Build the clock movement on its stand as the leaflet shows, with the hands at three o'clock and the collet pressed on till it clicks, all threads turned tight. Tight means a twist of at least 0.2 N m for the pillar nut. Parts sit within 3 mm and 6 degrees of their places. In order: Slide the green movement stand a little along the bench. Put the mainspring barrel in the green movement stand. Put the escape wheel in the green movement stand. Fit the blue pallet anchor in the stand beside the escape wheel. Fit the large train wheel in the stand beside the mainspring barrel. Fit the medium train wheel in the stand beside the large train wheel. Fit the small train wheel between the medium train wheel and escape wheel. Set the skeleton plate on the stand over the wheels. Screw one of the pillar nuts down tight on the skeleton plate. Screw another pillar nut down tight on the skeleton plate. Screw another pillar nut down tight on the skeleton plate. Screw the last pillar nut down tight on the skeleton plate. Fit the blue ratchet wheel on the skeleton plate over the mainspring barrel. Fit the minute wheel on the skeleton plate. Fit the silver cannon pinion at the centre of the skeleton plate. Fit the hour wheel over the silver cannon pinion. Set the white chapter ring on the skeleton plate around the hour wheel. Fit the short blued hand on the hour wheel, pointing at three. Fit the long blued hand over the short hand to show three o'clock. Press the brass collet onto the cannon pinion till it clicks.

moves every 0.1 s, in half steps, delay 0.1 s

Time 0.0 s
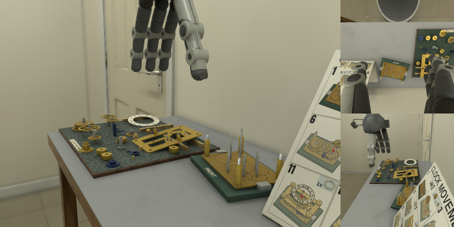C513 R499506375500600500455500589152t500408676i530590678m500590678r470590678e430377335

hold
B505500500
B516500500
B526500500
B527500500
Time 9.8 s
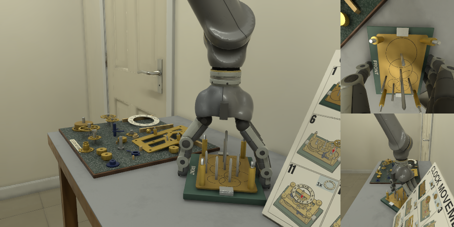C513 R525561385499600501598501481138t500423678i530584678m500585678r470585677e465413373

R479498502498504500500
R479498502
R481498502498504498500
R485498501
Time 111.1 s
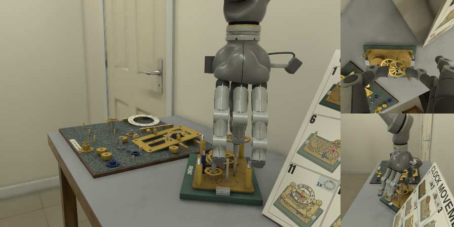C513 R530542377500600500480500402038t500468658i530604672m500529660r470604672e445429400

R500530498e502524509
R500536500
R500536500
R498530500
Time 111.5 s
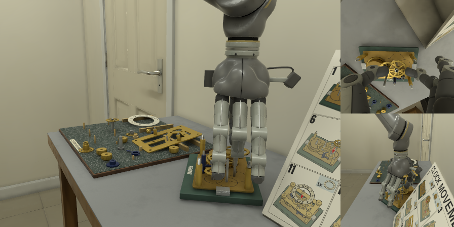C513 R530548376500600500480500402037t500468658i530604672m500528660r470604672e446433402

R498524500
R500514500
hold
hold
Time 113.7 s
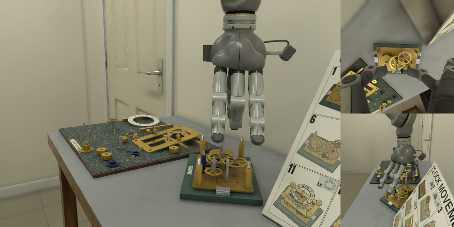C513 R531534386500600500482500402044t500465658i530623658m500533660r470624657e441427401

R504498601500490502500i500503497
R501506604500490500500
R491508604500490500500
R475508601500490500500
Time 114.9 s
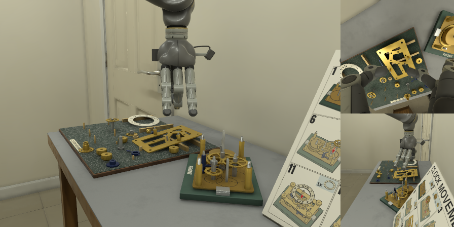C513 R501538441501600499505499400044t500465658i530622660m500533660r470624657e414434412

R406510548500490502500e432498502
R408510550502490500500e433500500
R408510548500490500500
R406508548500488500500
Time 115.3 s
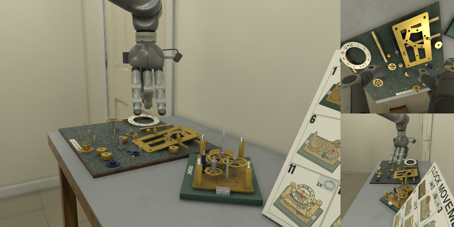C513 R480541452500600500513500401044t500465658i530622660m500533660r470624657e399434413

R411508547500488502500
R420508541500490502500
R433512535500492500500
R447518530500494500500
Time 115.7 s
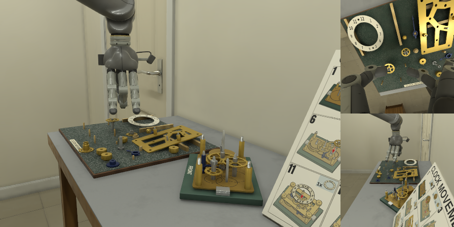C513 R461543461500600499521499402044t500465658i530622659m500533660r470624657e386434412

R463524519
R482530509502498500500
R493524505
hold
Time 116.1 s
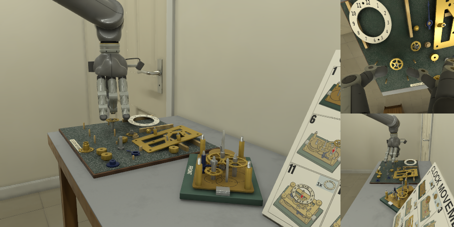C513 R455548465500600500524500403044t500465658i530622659m500533660r470624657e382437412

hold
hold
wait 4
R498506498t500503500i500503497m500496500e497510504
R498514498
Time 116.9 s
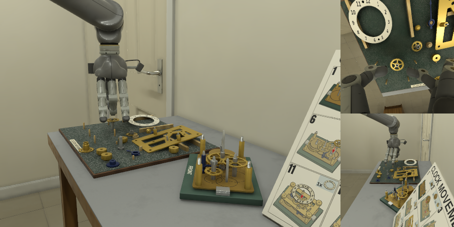C513 R454549465500600500524500403044t500465658i530622659m500533660r470624657e382438412

R500518498t500502500m500499500
R500516498498500502500t500504499i500502498m500498499r500498501
R500518500t500501500i500503497m500499500r500500499
R500520500t500502499i500503498m500497499r500499501
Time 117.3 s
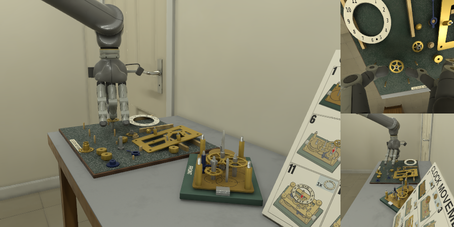C513 R454552465500600499524499403039t500467658i530621660m500530660r470624658e382441413

R500514498t500503499i500499501m500494498r500496503
Rt500501500i500504497m500500501r500501499
Rm500502501
Rt500499501
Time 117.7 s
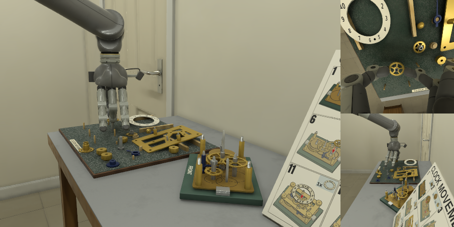C513 R454555465500600499524499403032t500470657i530622660m500526659r470621660e382442414

Rr500502499
Rt500499500
hold
hold
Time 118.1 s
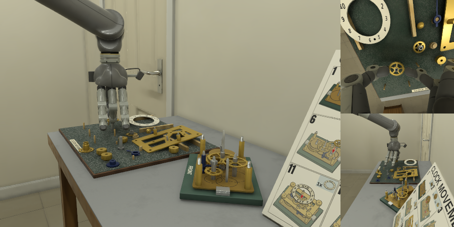C513 R454555465500600499524499403036t500469658i530623658m500529660r470625656e382442414

Rt500505500m500495500
R500500500
Rt500505500m500495500
Rt500503500m500495500
Rt500498500m500499500
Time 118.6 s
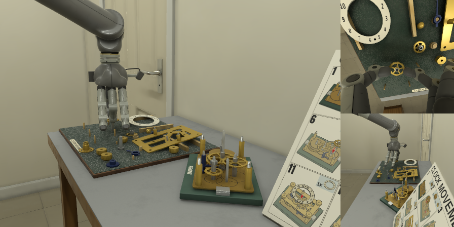C513 R454555465500600499524499403027t500473658i530623658m500524660r470625657e382442414

Rt500500499i500499500m500497499r500498502
Ri500496503m500496498r500494505
Rt500503499i500494505m500495499r500492507
R500494500i500496503r500492506
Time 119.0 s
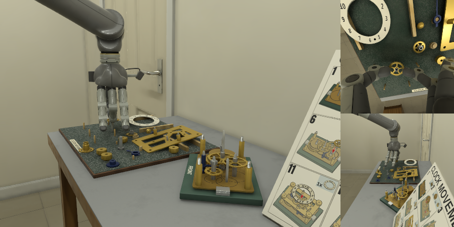C513 R454555465500600499524499403027t500472658i530617664m500523659r470621660e382442414

R500486500i500498501m500496499r500493506
R500470500r500495504
R500450500i500502499r500494504
R500444500r500498501
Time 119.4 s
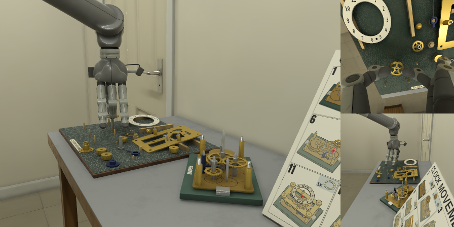C513 R454550465500600499524499403026t500473658i530609670m500522660r470614666e382440413

R500456500
R500474500i500501499r500497502
hold
Ri500499501r500495503
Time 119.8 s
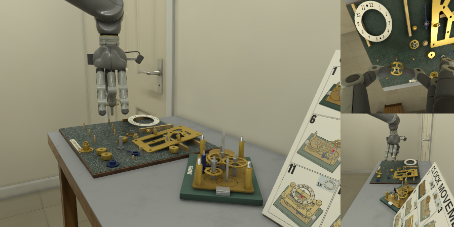C513 R454542465500600499524499403026t500473658i530612667m500522660r470610669e381434411

Ri500497502r500498501
R500498500
Ri500499500r500498501
Ri500499500
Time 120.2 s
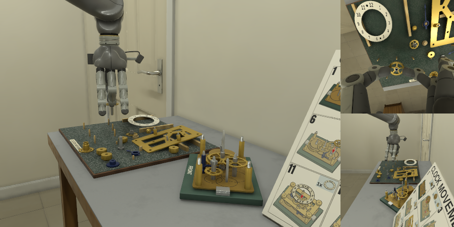C513 R454542465500600499524499403026t500473658i530609669m500522660r470607670e382434411

Ri500498501r500497501
R500498500i500495503
hold
hold
hold
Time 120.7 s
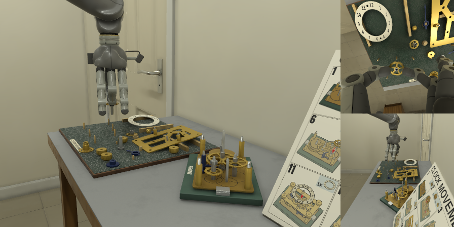C513 R454542465500600499524499403026t500473658i530605671m500522660r470603672e382434411

R508498489
R517496475e500494498
R534490454500498500500e507484495
R545488438e518474493
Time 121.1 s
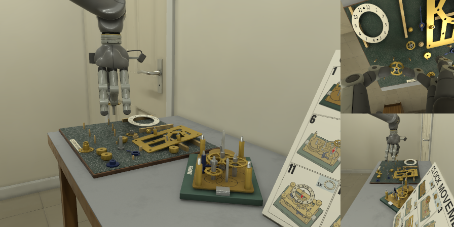C513 R457541461500600499524499403026t500473658i530605671m500522660r470603672e382433411

R557486424500498500500e526468493
R560484418500498500500e530466492
R562484417e537468491
R562484417498498500500e538472492
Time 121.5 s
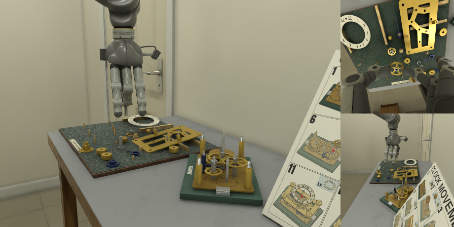C513 R469538445500600500526500403026t500473658i530605672m500522660r470603672e387426409

R562482417e541472490
R562482417500498500500e545474491
R562484417500498500500e547476489
R562486417498498500500
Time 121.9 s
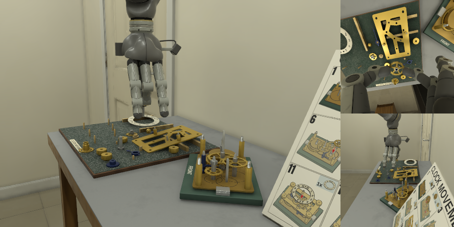C513 R483534426500600500527500404026t500473658i530605672m500522660r470603672e396420407

R560484418498498500500
R560482418
R560484416500498500500
R562484417
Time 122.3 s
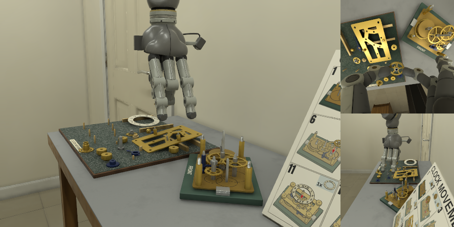C513 R496531408500600499529499404026t500473658i530605672m500522660r470603672e408415404

R562484419498498500500e556490485
R562484419e556494485
R562484419e559492480
R562484419500498498500e561492474
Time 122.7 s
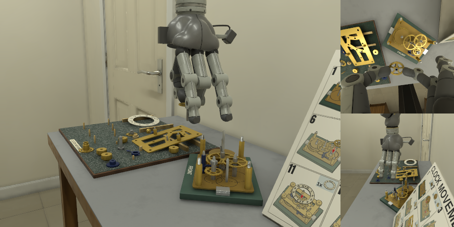C513 R510527390500600499530499405026t500473658i530605672m500522660r470603672e422412400

R554486425e554494476
R546488436498498500500
R537498450
R528510461
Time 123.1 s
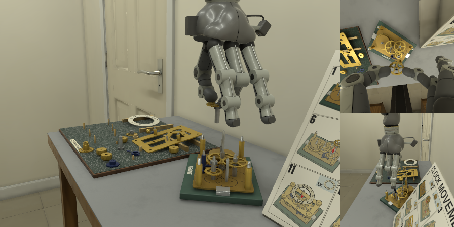C513 R522524375500600499532499405026t500473658i530605672m500522660r470603672e434410394

R518520473
R509522488
R503514496
hold
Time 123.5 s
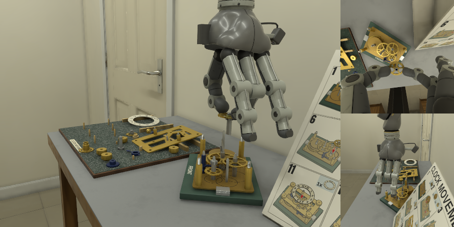C513 R525529370500600499532499405026t500473658i530605672m500522660r470603672e441412393

hold
hold
hold
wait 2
R500508502
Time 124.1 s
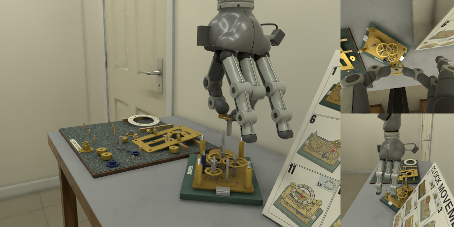C513 R525529370500600498532499405026t500473658i530605672m500522660r470603672e441413393

R500518502
R502530500502498498500
R502536500
R500538500
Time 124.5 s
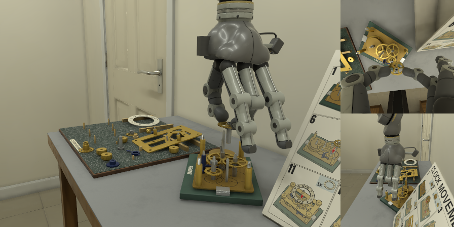C513 R525534370501600499533499405026t500473658i530605672m500522660r470603672e442414393

R498534500
R498526500
R500518500
R500522498
